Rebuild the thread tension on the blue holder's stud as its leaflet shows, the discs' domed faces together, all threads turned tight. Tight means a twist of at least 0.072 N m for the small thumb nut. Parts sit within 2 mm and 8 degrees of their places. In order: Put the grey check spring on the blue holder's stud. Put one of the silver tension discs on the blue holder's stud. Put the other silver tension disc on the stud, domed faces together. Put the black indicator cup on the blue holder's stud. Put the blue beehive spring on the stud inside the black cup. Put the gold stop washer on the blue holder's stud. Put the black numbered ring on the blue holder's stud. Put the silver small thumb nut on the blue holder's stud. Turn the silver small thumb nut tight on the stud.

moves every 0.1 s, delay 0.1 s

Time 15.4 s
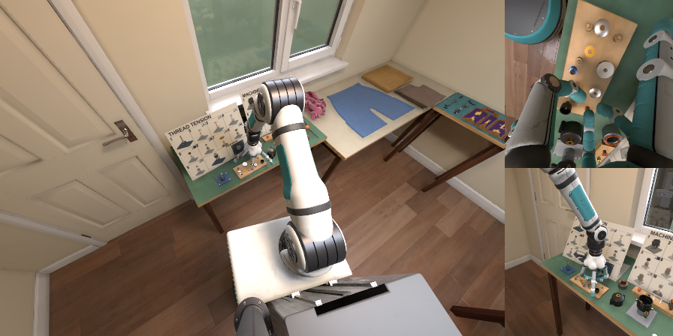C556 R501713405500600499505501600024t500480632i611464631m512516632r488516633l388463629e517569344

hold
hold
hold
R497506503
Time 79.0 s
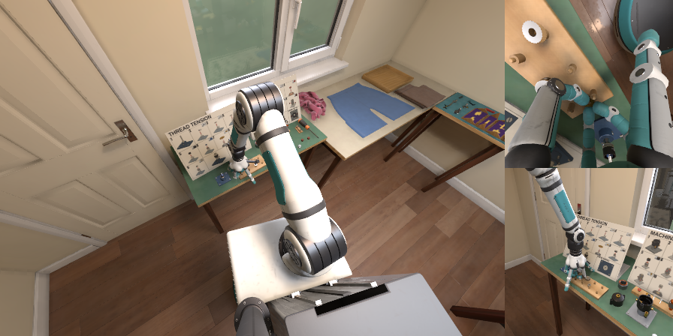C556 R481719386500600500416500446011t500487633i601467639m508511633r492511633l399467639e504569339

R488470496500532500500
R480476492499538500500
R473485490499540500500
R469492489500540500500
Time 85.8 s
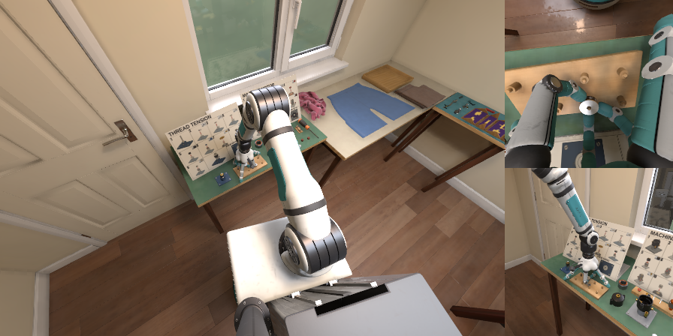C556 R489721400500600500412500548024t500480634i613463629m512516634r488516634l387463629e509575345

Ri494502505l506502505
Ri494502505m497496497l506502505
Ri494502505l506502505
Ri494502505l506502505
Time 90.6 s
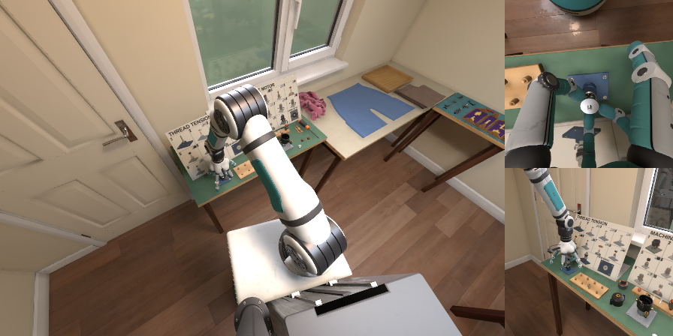C556 R458711378500600500412500547031t500477632i590471645m514519632r486519631l411470645e493566330

R530480511500506500500t500508496i515495490m495493496r504494497l485495490
R542487516500508500500t500501500i507498494m499499500r500499500l492498494
R547495518500509500500t500500501m499499501r501498501l496499497
R548499518500509500500t500502499i501500499m498498499r502498499l500500499
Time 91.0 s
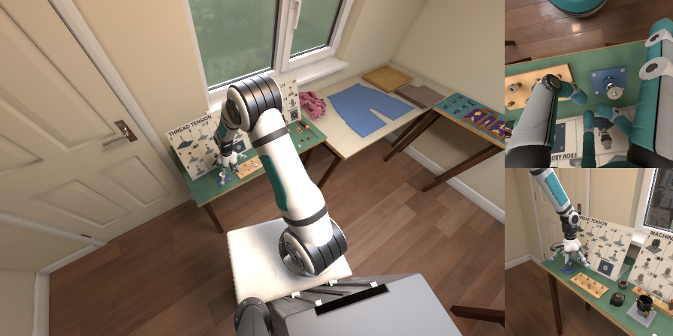C556 R471704383500600499417500556022t500482631i611464631m511515631r488516631l388464630e501560331

R548499518501508500500t500511493i497501503m494492494r506492494l503501503
R549499518500508500500t500500501i501499499m500500501r501499501l499500499
R549500518500508500500t500496504l498499498
R547504518500509499500t500493505i502499498
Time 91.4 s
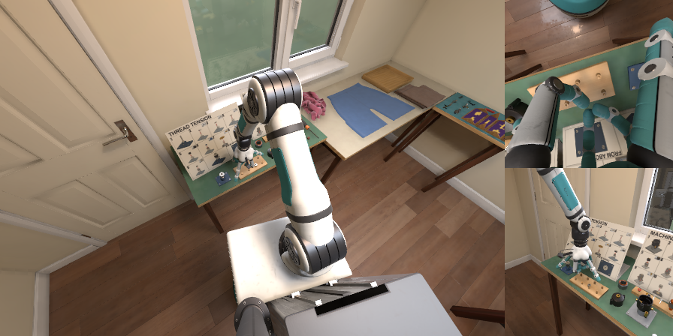C556 R491704391499600499424500565014t500486629i611464631m509512630r491513630l388464630e511559335

R543509516500508499500l498499498
R530515511500506499500
R518517506501505500500t500498500m501502500r499502500
R508512502t500495500m503504500r497504500l499500499
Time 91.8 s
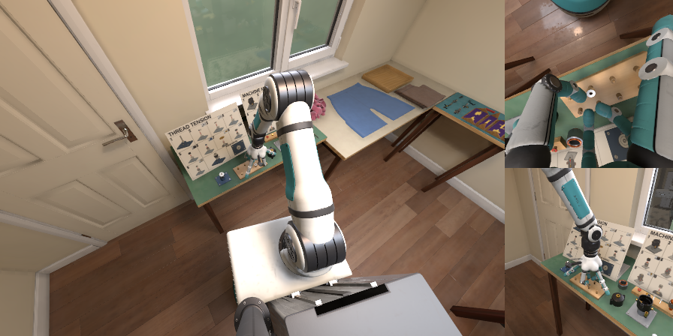C556 R506710397500600499432500573021t500481633i612463630m511515633r489515633l388464630e520562340

R503505500t500495500m503505500r497505500
hold
Rl498499498
hold
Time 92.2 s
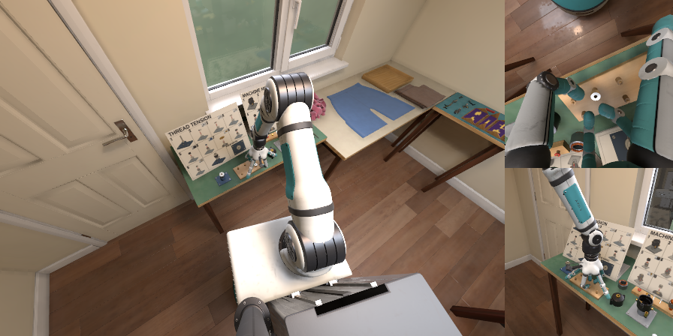C556 R507712398500600500433500574032t500476633i612463630m514520633r486519633l389464631e521565342

Rm501500500l498499498
R500500499t500502500m499498500r501498500
R496507498t500505500m497496500r503496500
R492513498m497496500r503496500
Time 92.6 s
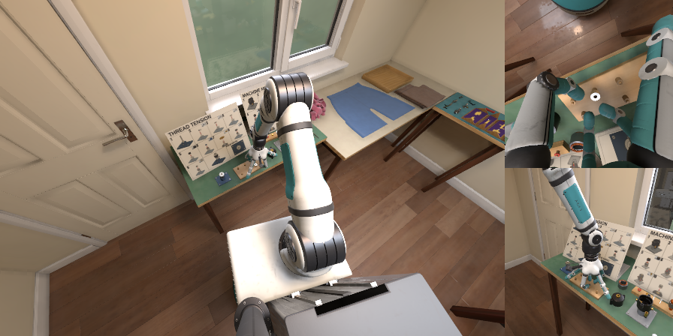C556 R507712398500600500433500574031t500477633i612463630m514519633r486519633l387463629e520565342

R493515499t500502499m499498499r501498499l501500501
R497512500500500500500t500501500m500499500r500499500l501500500
R501507499t500501499m499499499r501499499
R501502499t500503499i498501502m498497499r502497499l502501502
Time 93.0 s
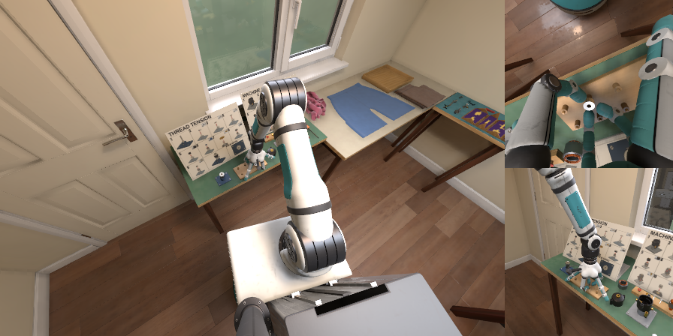C556 R505719397500600500433500574024t500480632i612463630m512516632r488516632l389464631e518569344

Rt500499500i500500499m499500500r500499500l497500498
R501499499t500501499i499501501m499499499r501499499l498500498
Rt500500501i502500498m500500501r500500501l497499497
Rt500504501m498497501r502497501l498499498
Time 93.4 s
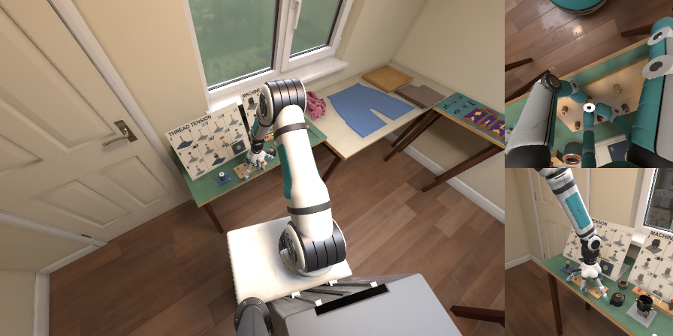C556 R505719397500600500433500574021t500481631i611464630m510515632r489515632l389464631e518570345

Rr502497501
Rt500504500m497496500r503496500
Rt500505500m497496500r503496500
Rt500501499m499499499r501499499
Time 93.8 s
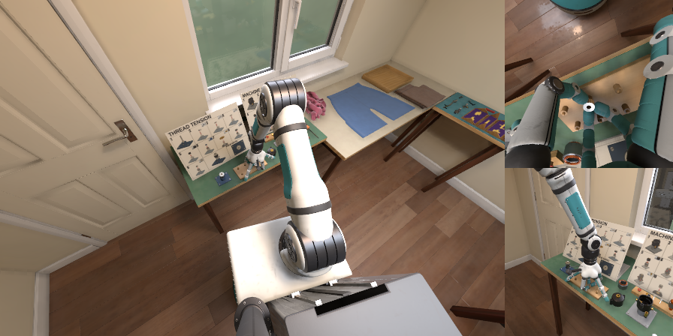C556 R505719397500600500433500574014t500485633i613464629m509512633r491512633l387463629e518570345

Rt500502497i497501503m499498497r502498497l502501502
Rt500503496i494502505m498497496r502497496l506502505
Rl506502505
Rt500504498i494502505l506502505
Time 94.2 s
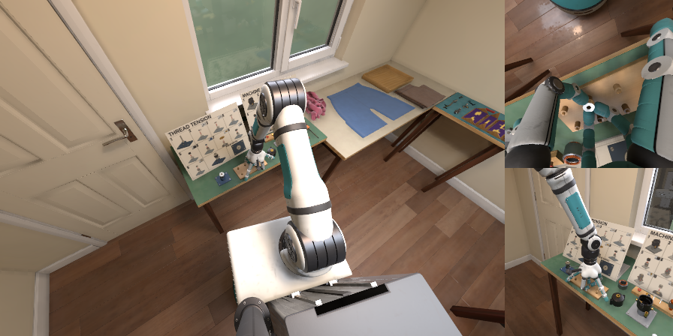C556 R505719397500600500433500574013t500485632i609465632m509512632r492512632l391465632e518570345

Ri494502505r502497498l506502505
R501499499i494502505l506502505
R501498499i494502504l506502504
R501490499500498500500i493502504l506502504
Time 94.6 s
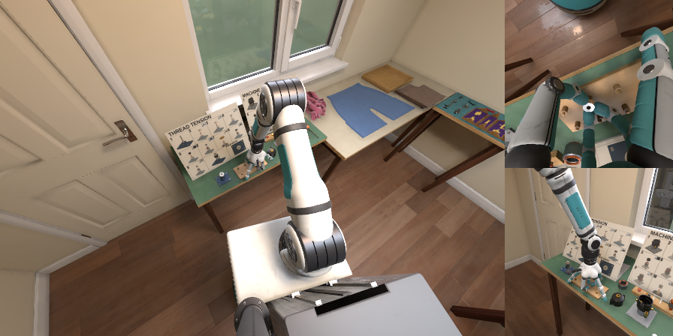C556 R505719397500600500433500574013t500486632i603467638m509512632r492512632l397467638e518570345

R499481498500494500500i493502504l506502504
R489473495500484500500i493502504l507502504
R477471490500475500500i493502504
R465478485500469500500i493502503
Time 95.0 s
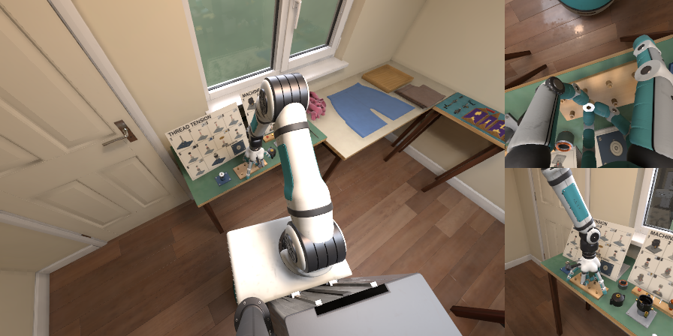C556 R501710396500600500422500562013t500486632i595469642m509512632r492512632l405469642e518565341

R458488482500467500500l503501502
R455495481500466500500
R455498480500466500500
R455498480500467500500
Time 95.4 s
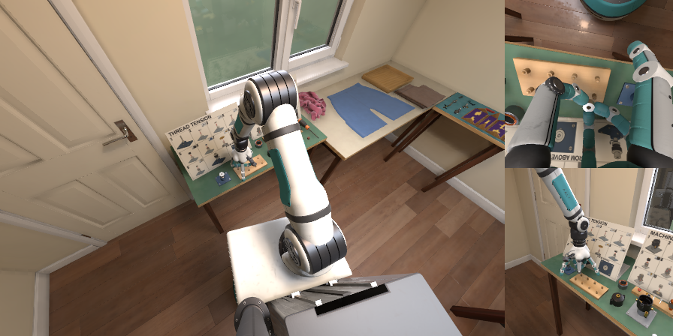C556 R483706389501600500402501518013t500486632i589471645m509512632r492512632l408470644e509560335

R455499481499467501500l499500499
R457499482499468501500
R461500483500471501500
R471502487500478501500m498497499l502500500
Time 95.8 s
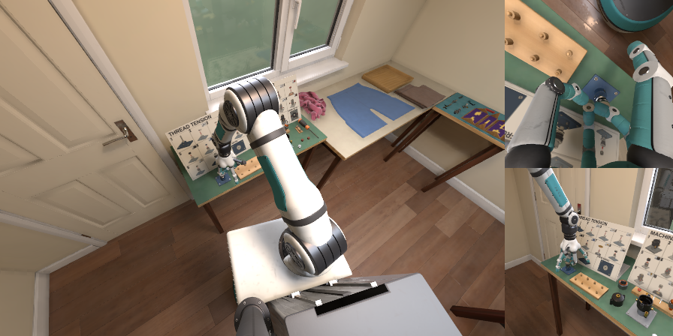C556 R464706381501600500405500470013t500486632i589471645m509512632r492512632l408470644e499561331

R482504492500486500500
R493503496500493500500l503501501
R499502498500498501500
hold
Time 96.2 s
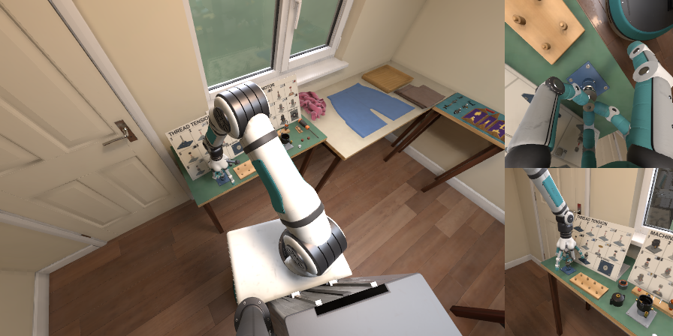C556 R457707378501600500412501452013t500486632i589471645m509512633r492512632l411471645e494563329

hold
hold
R501500499
R501502499m497497497
R501504499
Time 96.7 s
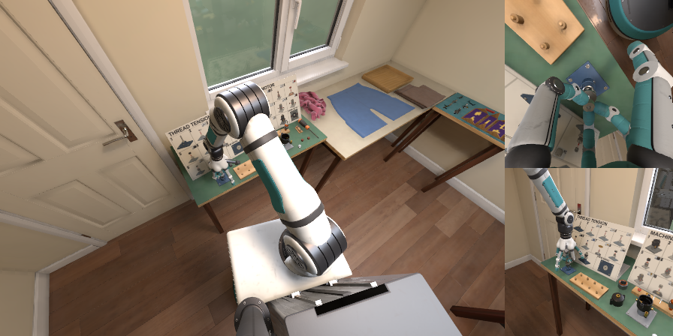C556 R457708378500600500412500453013t500486632i589471645m509512633r492512632l411471645e494564329

R501504500
R501503500
R501503499
R501503499
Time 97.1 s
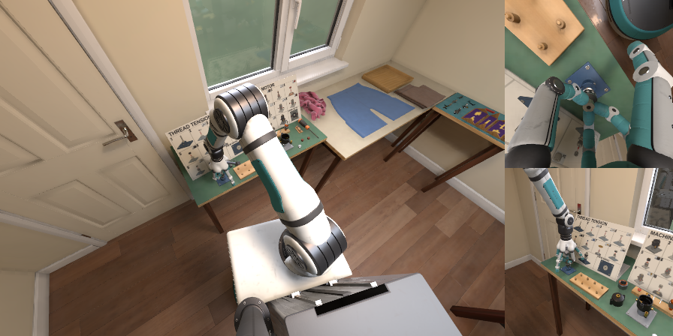C556 R457710378500600500412500453013t500486632i589471645m508512632r492512632l411471645e493565330

hold
hold
R502500499500522500500
R502500499500544500500t500505497r503496498
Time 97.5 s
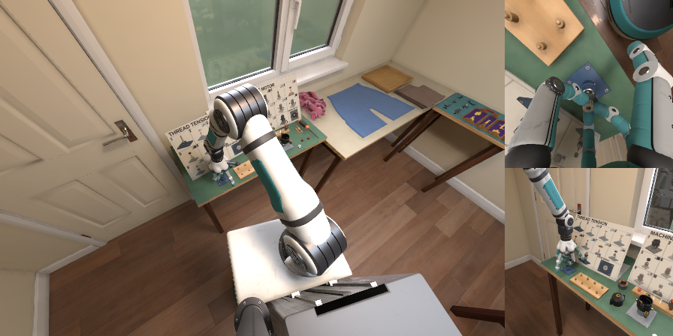C556 R457711378500600500410500456012t500486632i589471645m508512632r491511632l411471645e493565330

R502500499500553500500m497496497
R502500499500554500500
R502500499500554500500r502496497
R502500498500554500500
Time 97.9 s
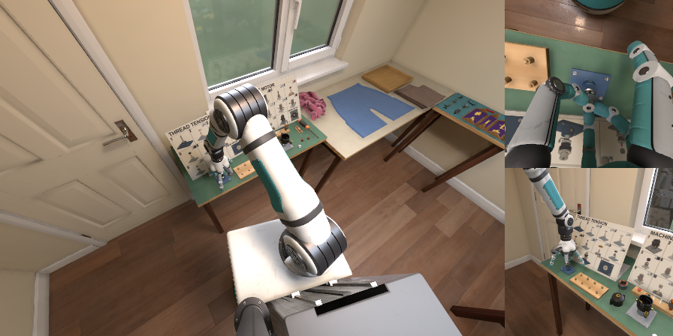C556 R457711379500600500405500531012t500486632i589471645m508512632r492512633l411471645e493565330

R501500498500554500500
R502500499500553500500
R502500499500553500500
R502500499500553500500
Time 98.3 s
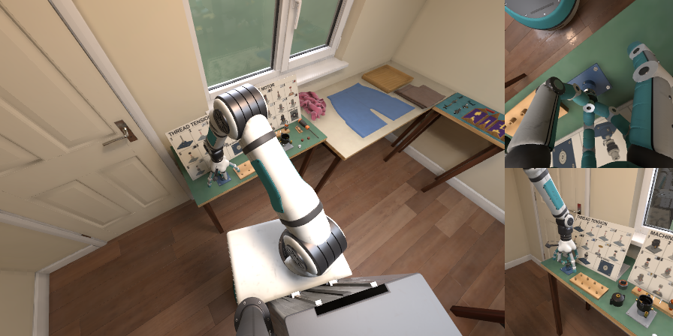C556 R457711378500600500455500589012t500486632i589471645m508512632r492512632l411471645e493565330

R501500499500553501500
R502500499500553501500
R502500499500553500500
R501500499500553500500
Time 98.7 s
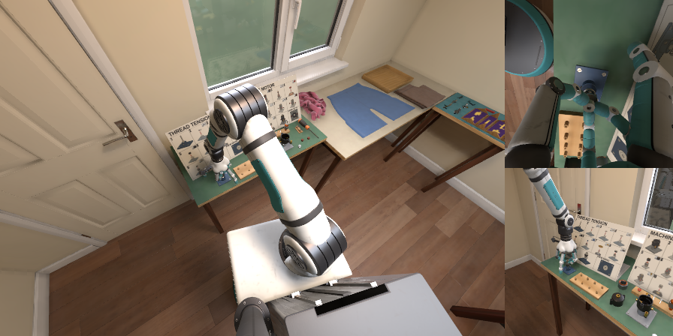C556 R457711378500600500531500595012t500486632i589471645m508512632r492512632l411471645e493565330

R501500498500545500500
R502500498500525500500
R502500499500508500500
hold
